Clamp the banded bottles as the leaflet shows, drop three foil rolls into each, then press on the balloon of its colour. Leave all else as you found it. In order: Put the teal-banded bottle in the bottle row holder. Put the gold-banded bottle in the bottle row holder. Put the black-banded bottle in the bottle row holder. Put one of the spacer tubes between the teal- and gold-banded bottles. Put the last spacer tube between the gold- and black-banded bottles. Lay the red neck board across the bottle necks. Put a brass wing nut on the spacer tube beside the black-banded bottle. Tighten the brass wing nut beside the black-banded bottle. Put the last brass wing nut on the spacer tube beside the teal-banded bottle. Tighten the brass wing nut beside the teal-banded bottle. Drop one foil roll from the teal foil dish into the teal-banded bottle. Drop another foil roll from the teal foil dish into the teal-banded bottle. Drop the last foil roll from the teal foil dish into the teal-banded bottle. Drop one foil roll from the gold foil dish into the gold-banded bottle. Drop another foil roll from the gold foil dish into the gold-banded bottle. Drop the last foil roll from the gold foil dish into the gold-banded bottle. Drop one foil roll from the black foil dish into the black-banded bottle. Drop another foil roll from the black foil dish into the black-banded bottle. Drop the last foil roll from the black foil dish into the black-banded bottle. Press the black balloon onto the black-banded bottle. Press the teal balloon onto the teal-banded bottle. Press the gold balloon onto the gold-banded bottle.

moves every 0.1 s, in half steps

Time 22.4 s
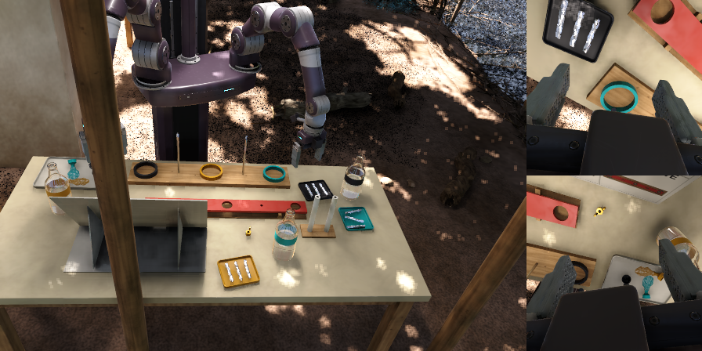C538 R405700506499600500416500446094e414591552 L565727558500600501415500447094e541613591

R499498503 L499498503
R499492503 L501494502
R501480502e500484500 L501480502e500484500
R501464502e502468499 L499464503e500468500
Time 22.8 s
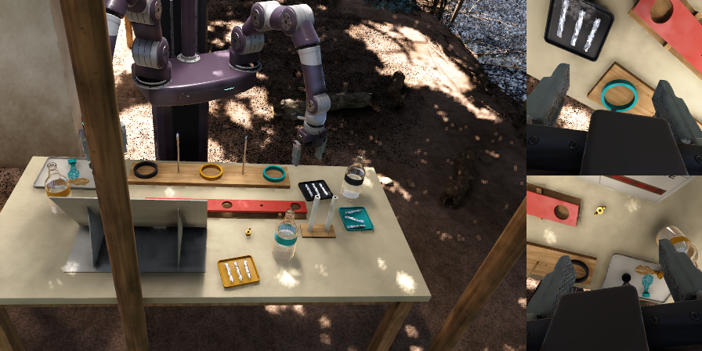C538 R405697506499600500416500446094e414589553 L565724558500600501415500447094e541611592

R499452503e501456502 L499452503e498456501
R499450503e502456503 L499450503e498454501
R499454503e500458500 L499454503e500458500
R501458502e501460497 L499460503e502462499
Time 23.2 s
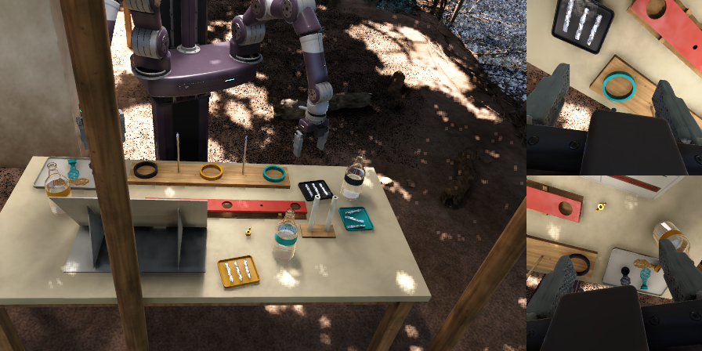C538 R405687506499600500416500446094e414580553 L565714559500600501415500447094e541602592

R501460502e501460497 L500460500e501462497
R499458503e500460500 L501458502e502460499
R499458503e499460498 L499460503e502460499
R499468503e500464491 L499470503e502468496
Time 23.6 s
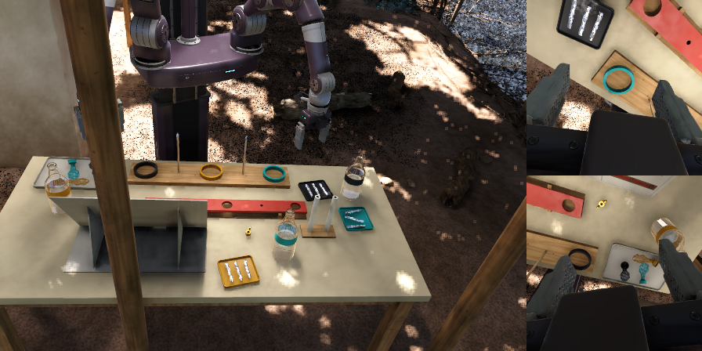C538 R405679506499600500416500446094e414571553 L565706558500600501415500447094e541593592

L499484503
hold
hold
hold
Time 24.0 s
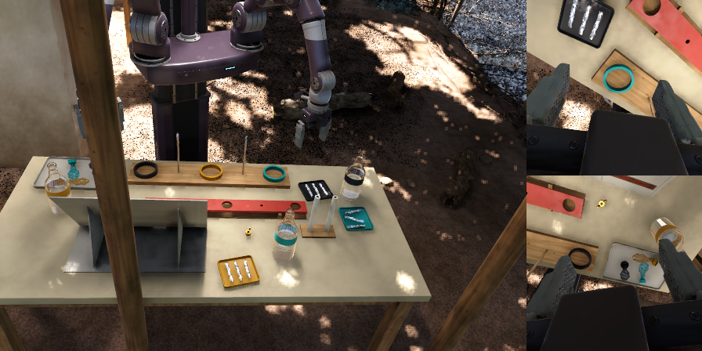C538 R405678506499600501416500446094e414569552 L565705558500600501415500447094e541591591

R500496504
B500500499
B502498492
B506494479
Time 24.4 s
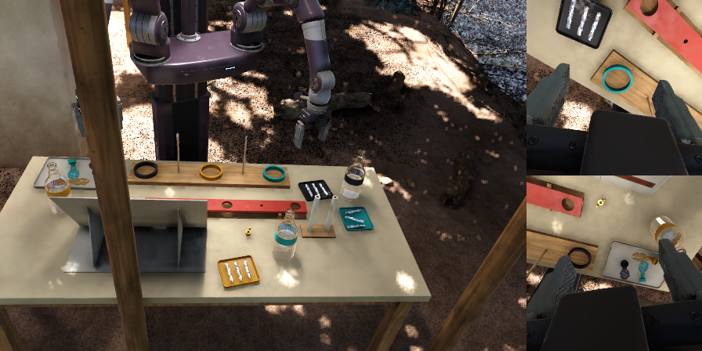C538 R403678507499600500415499447094e413569552 L564705556500600500415500448094e540591590

B510490463
B513486450
B516482439
B518480431
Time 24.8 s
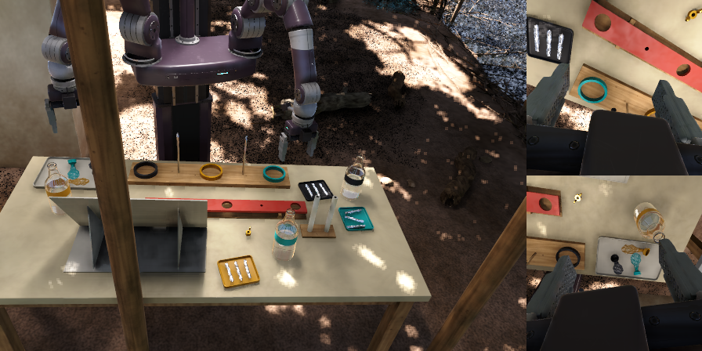C538 R382678507499600501408499461094e401569551 L548705531500600501408500462094e532591571

B519479428
B518479427
B517480431
B516483438
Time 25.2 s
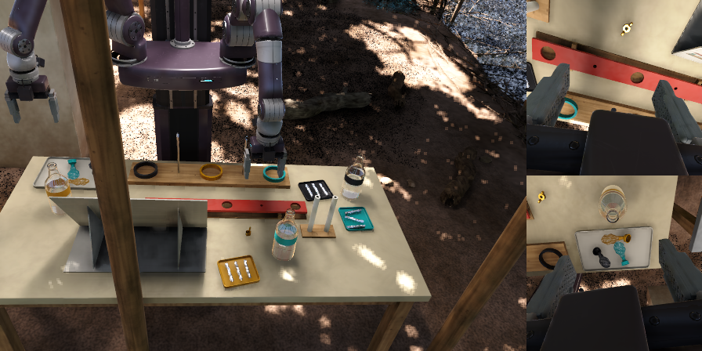C538 R353678514500600501402500481094e381569553 L521705503500600501402500482094e513591545

B513486449
B510489463
B506494478
hold
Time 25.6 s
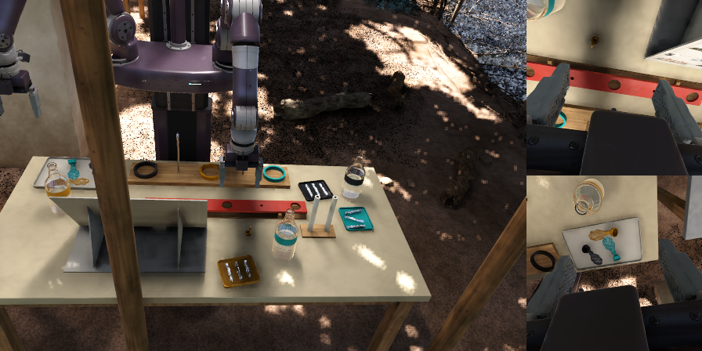C538 R341678519500600501400500491094e371569556 L507705492500600501400500492094e501591533

hold
hold
hold
R497500499
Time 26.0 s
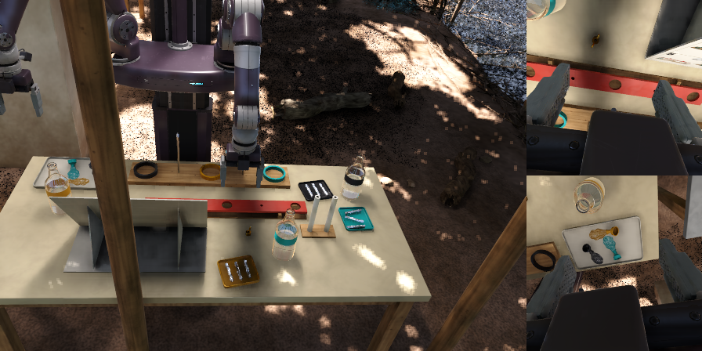C538 R342678519500600501400500491094e371569556 L508705492500600501400500491094e501591533

hold
hold
hold
L535500496
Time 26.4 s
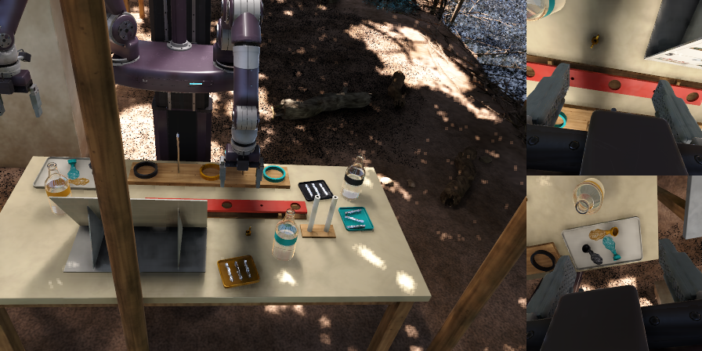C538 R341678519500600501400500491094e371569556 L508705492500600501400500492094e501591533

L569502488
L592504484
L604504484
L610504483
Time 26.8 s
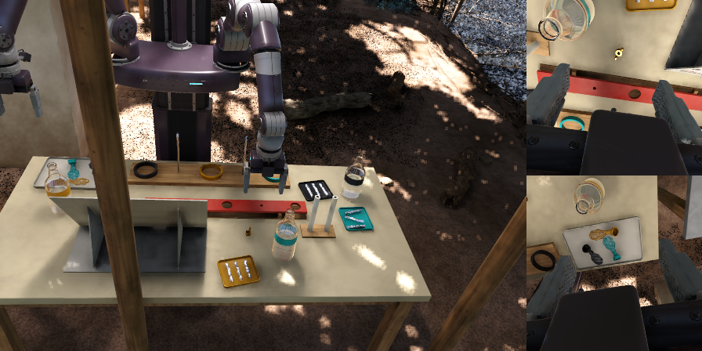C538 R342678519500600501400500491094e371569556 L528706488499600501400499491094e512595532

L610504483
L599502485
L584502486
L551502492499498498500
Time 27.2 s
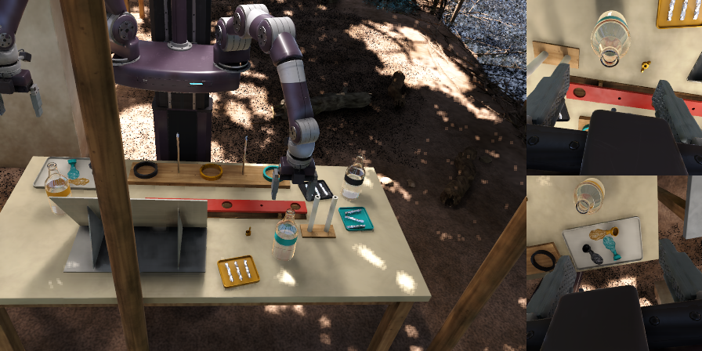C538 R342678519500600501400500491094e371569556 L547707485499600501400499491094e523603532

L518500499
hold
hold
hold
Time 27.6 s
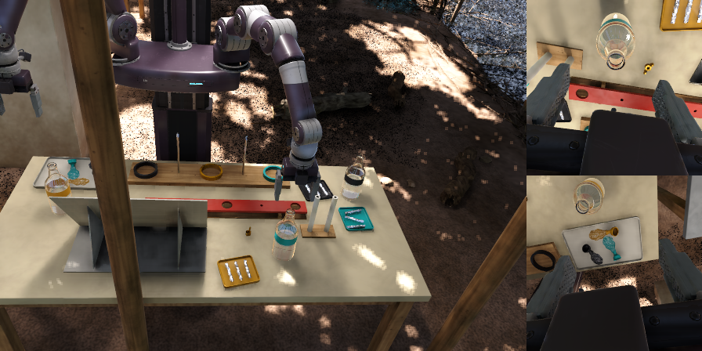C538 R341678519500600501400500491094e371569556 L548707484500600501400500491094e524604532

hold
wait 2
L499496503
hold
hold
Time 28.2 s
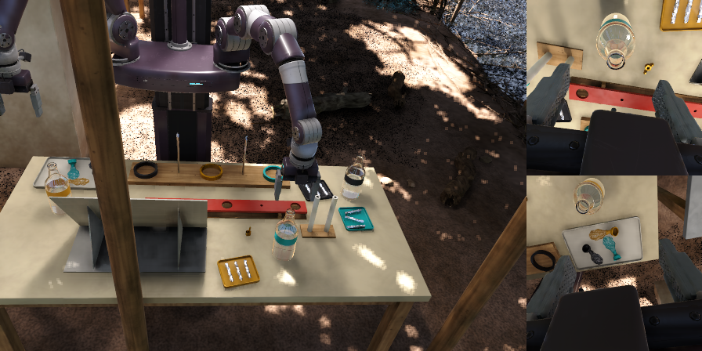C538 R342678519500600501400500491094e371569556 L548707484500600501400500491094e524604532

hold
L499528503500500500461
L497556502
L498570501
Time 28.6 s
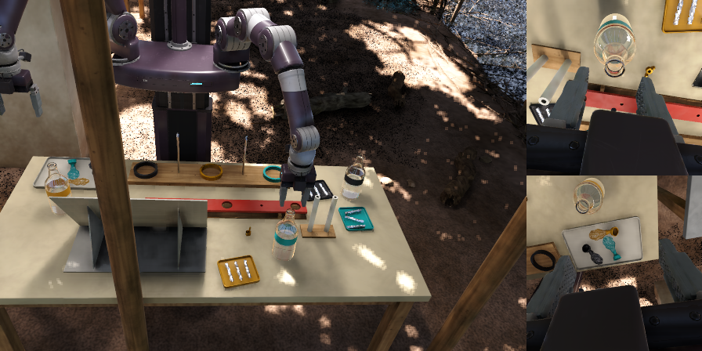C538 R342678519500600501400500491094e371569556 L547715484500600501400500491055e525609531

L500566500
L501552502
L499534503
L499516503
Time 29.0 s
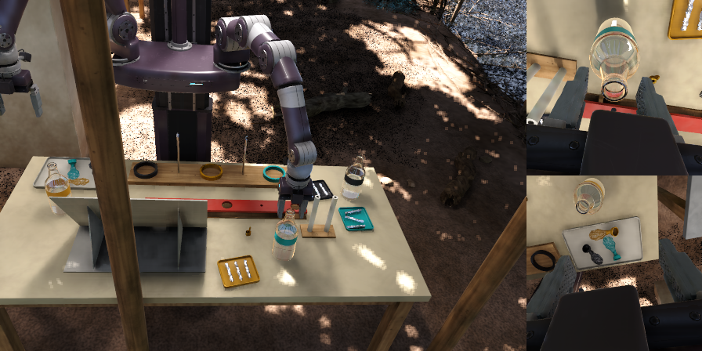C538 R342678519500600501400500491094e371569556 L547725485500600501400500491055e526618529

hold
hold
L499498503498500501460
L499498503498500501460
L501498502500500500460
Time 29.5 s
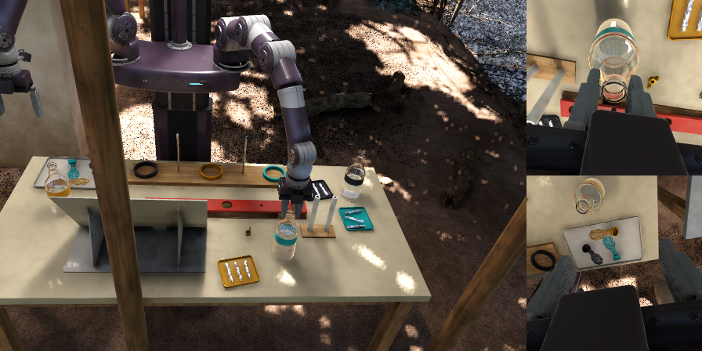C538 R342678519500600501400500491094e371569556 L547725485499600500400499491026e526618529

L501498502500500500490
L501498502500500500490
L501498502500500500490
hold
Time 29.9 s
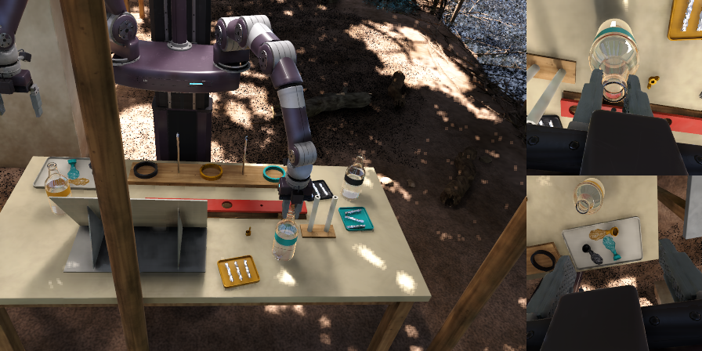C538 R342678519500600501400500491094e371569556 L547725484499600500400499491026e526618529

hold
hold
hold
L499474505
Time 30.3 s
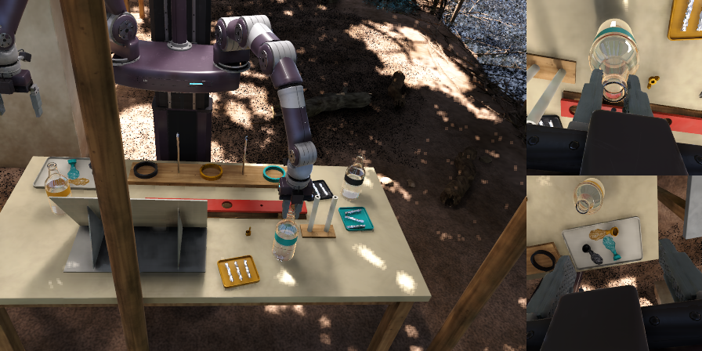C538 R342678519500600501400500491094e371569556 L547725484499600500400499491026e526618529

L497450515499498498500
L496436537499492498500
L493438564500488500500
L494442582501486502500
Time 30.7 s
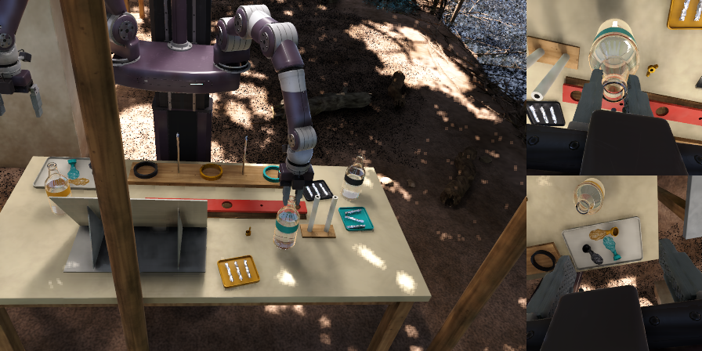C538 R342678519499600501400500491094e371569556 L547715492501600499401500486026e525604533

L493450589503486501500
L492460595503486501500
L493466596503486501500
L494472598501486502500
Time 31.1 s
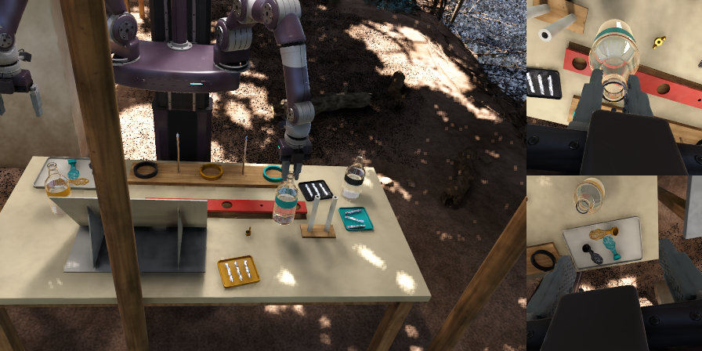C538 R342678519500600501400500491094e371569556 L545706511501600499403501476026e525590543

L492476599501486502500
L493482601504486502500
L493490601504486502500
L492496599501484502500
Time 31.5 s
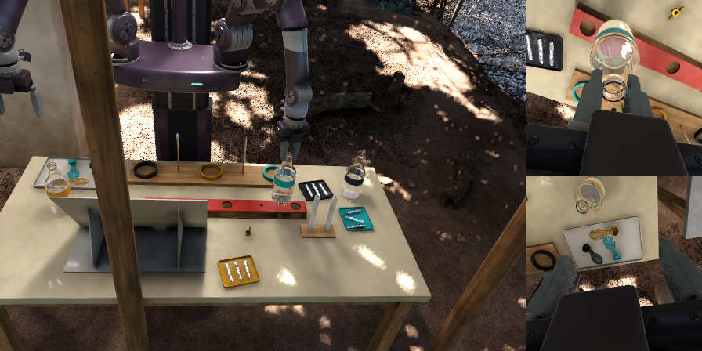C538 R342678519500600501400500491094e371569556 L544703531500600500406500466026e526582554

L491500602501484502500
L493506601503486501500
L492510599503486501500
L489514598501486502500
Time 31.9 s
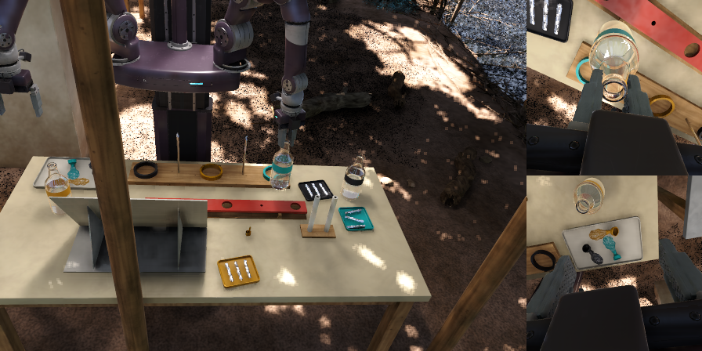C538 R342678519500600501400500491094e371569556 L543705552501600500410500456026e530580564

L489518598501486502500
Re500502500 L489520598502486503500e546516545
L490520596502486503500e553520548
L490520584501486502500e546522552
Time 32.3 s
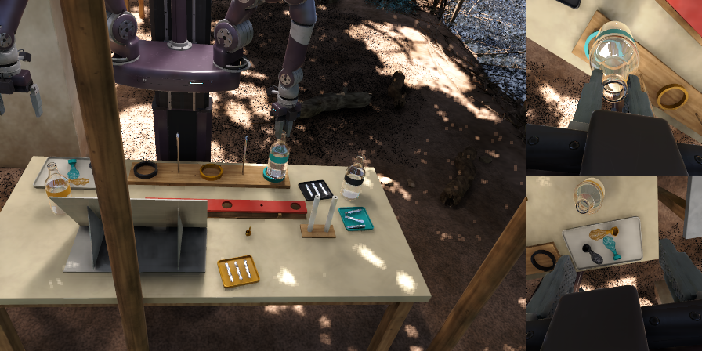C538 R342678519500600501400500491094e371569556 L541710572500600499415500447026e539582574

L491518569501488502500
L494508542
L497500515
hold
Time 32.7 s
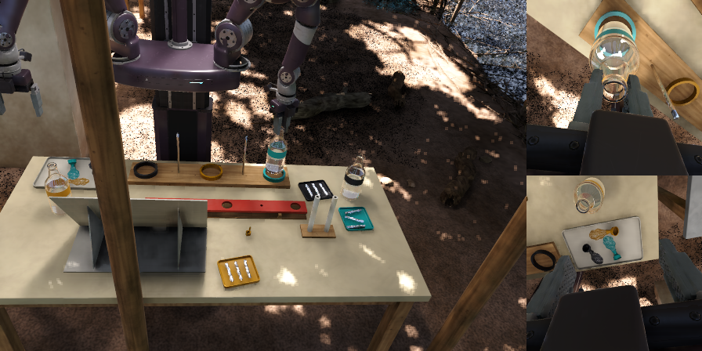C538 R342678520500600501400500491094e371569556 L540713582499600500418499442026e544585581

hold
hold
hold
L499518503
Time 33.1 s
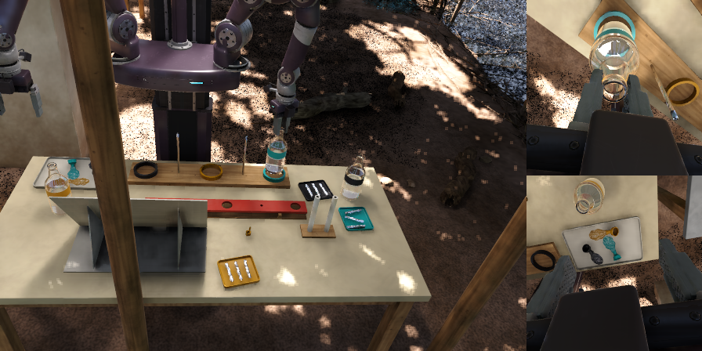C538 R342678519499600501400500491094e371569556 L540713581499600500418499442026e544585581

L499536503
L499536503
L500522500
L498512501502498499500
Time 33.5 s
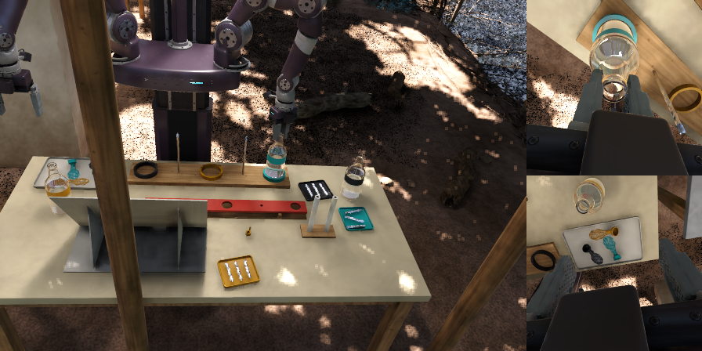C538 R342678519499600501400500491094e371569556 L540720581500600499418499442026e548593580

hold
L499500503500500500500
hold
hold
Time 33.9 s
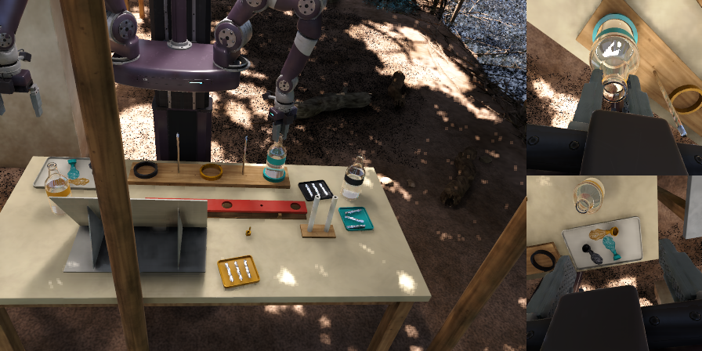C538 R342678519500600501400500491094e371569556 L539720582500600499418500442026e548593579

L500496500500500500500
hold
hold
hold
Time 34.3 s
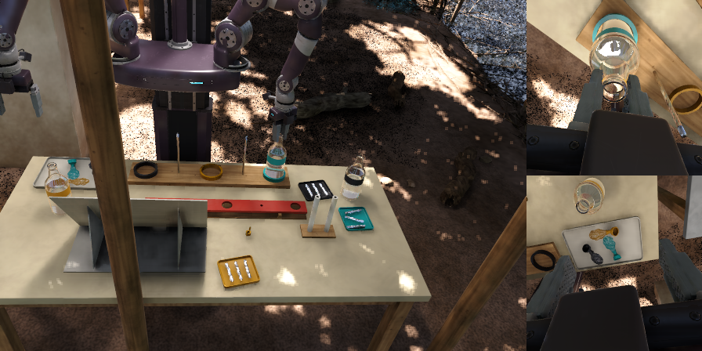C538 R342678519499600501400500491094e371569556 L540720581500600499418500442026e548593579

L499500503500500500529
hold
hold
hold
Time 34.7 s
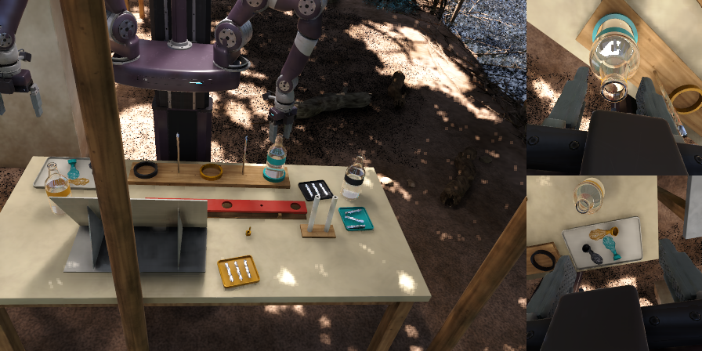C538 R342678519500600501400500491094e371569556 L539720582500600499418500442055e548593580

hold
hold
R514520497 L500468500502502499500
R530544492 L503438494503504501500
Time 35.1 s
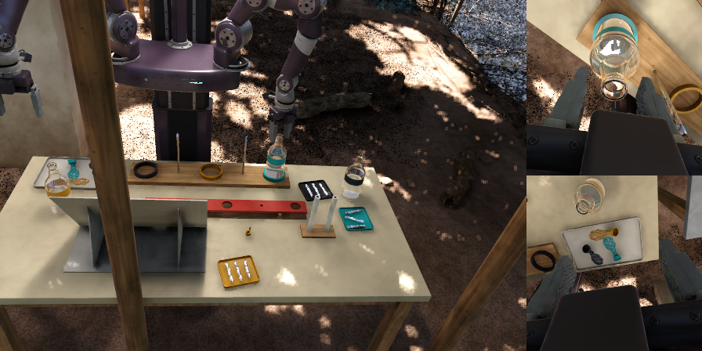C538 R343679519500600501400500491094e371570555 L540718582500600500418500443055e547591580

R539562487 L510424473501510502500
R542568485 L515426454500516500500
R533554490 L517444453500516500500
R522536494 L516466463501512502500
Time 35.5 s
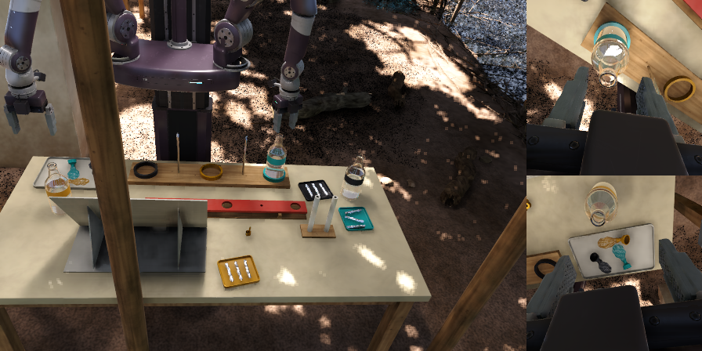C538 R351692516500600501400500491094e371576548 L542704574500600500413501450055e537576577

R517526497 L516478472501508502500
R517526497 L515480473500508500500
R514526497 L514478471500508500500
R512524498 L511478471500506500500
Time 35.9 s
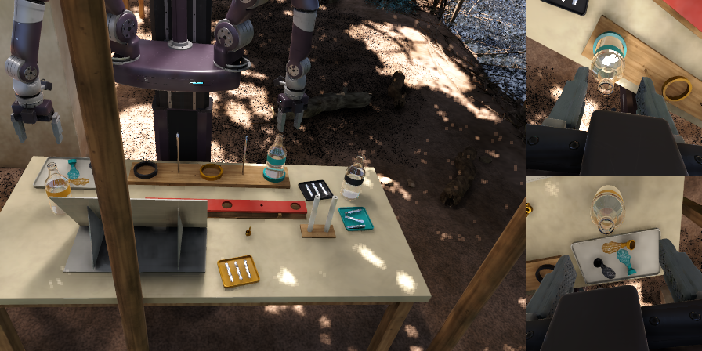C538 R354698515500600501400500491094e371580544 L546699568500600500410500456055e535573574

R508522498 L506484471498506501500
R505518501 L509488476500506500500
R505514501 L511490480502506499500
R504514500 L511490480500506500500
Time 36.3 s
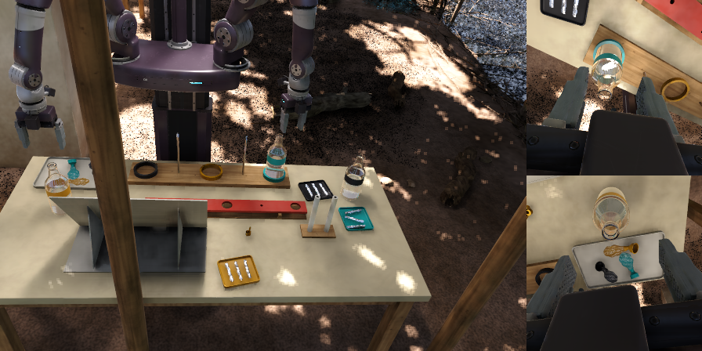C538 R356703515500600501400500490094e371583542 L548696562500600501408500460055e533571571

R504514500 L510490478498506501500
R503514501 L509488479500506500500
R503514501 L509488479499506498500
R503512501 L514484464499508498500
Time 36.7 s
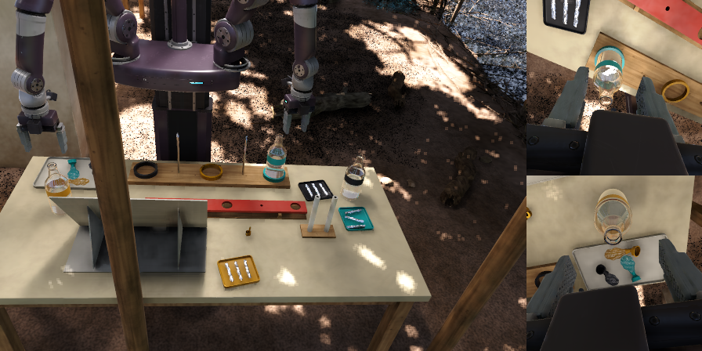C538 R357706514500600501400500490094e371585540 L550694557500600501407500464055e531571570

L528476436500514500500
R501500502 L536470417498518501500
L534470418498520501500
L525478439500514500500
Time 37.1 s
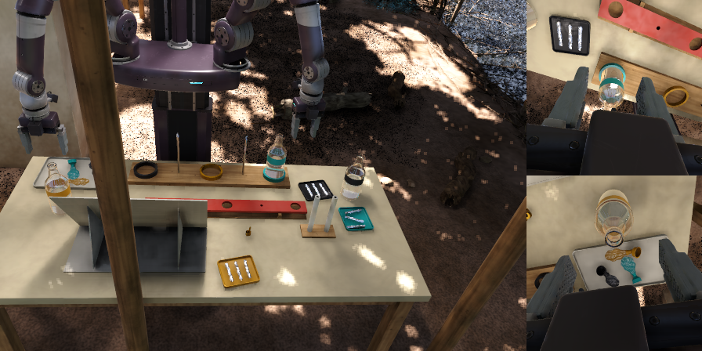C538 R357707514500600500400500490094e371586539 L556689541500600501403500476055e530571564

L512488472500508500500
hold
hold
L499500503
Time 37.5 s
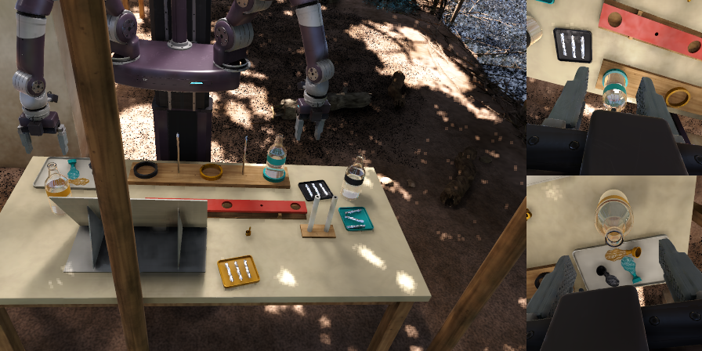C538 R357707514500600500400500490094e371586540 L558688538500600501402500479055e530571563

hold
R501502502499502498461
R499526503
R498552504
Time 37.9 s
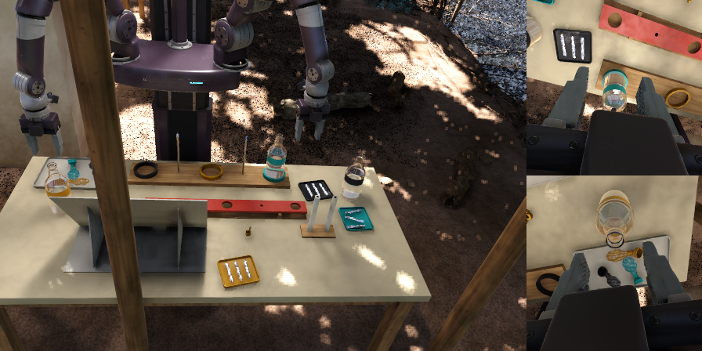C538 R357709514501600500400501491055e370588539 L558688537500600501402500479055e530572563

R497566502
R498566501
R499552503
R499536503 L499498503
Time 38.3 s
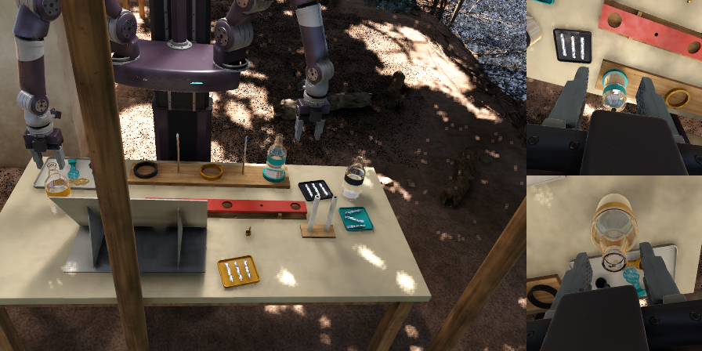C538 R357723514501600501400501491055e367599534 L558688537500600501402500479055e530572563

R499518503
hold
hold
R501498502
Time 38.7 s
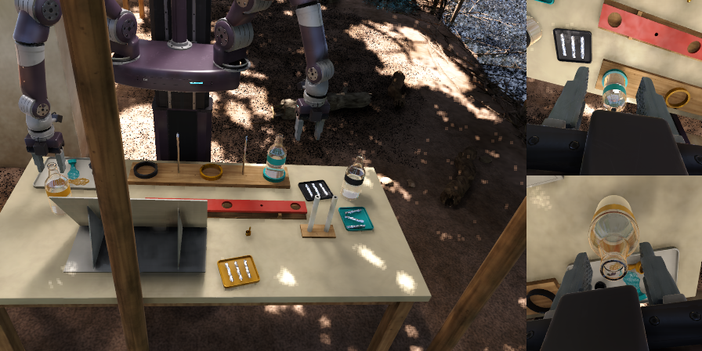C538 R357725514501600500400501491055e366601533 L558688537500600501402500479055e530571563

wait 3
R499498503
hold
R499498503
hold
hold
R501498502500500500460
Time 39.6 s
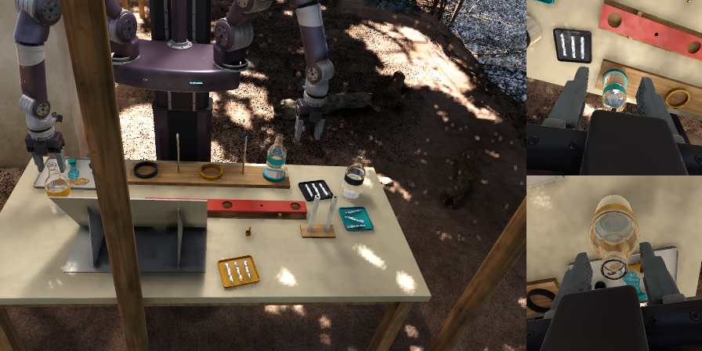C538 R357725515501600500400501491055e366601533 L558688537500600501402500479055e530571563

R501498502500500500460
R499498503500500500460
R499498503500500500474
hold
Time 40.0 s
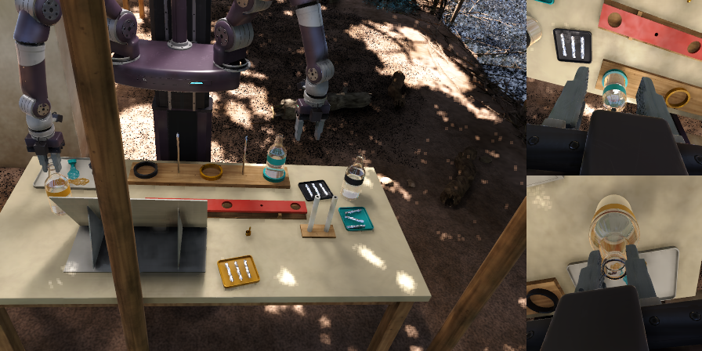C538 R357725515500600500400500491027e367601533 L558688537500600501402500479055e530571563

hold
hold
hold
R498478501
R498454501
